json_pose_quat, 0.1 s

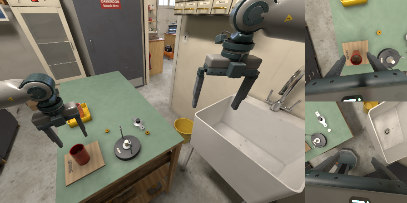R 488 -187 1181, 0 0 -100, 0 -100 0, 128. L 437 376 999, 1 0 -100, 63 -78 0, 85. Base. Camera 141 7 1441, 80 6 -60, 7 -100 0
{"right": {"position": [0.488, -0.187, 1.181], "rotation": [0.000, 1.000, 0.000, -0.001], "gripper": 0.128}, "left": {"position": [0.437, 0.376, 0.999], "rotation": [0.001, -0.943, -0.334, -0.005], "gripper": 0.085}, "base": [0.000, 0.000, 0.000]}

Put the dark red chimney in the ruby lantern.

{"left": {"position": [0.423, 0.366, 0.999], "rotation": [-0.001, -0.943, -0.334, 0.002]}}
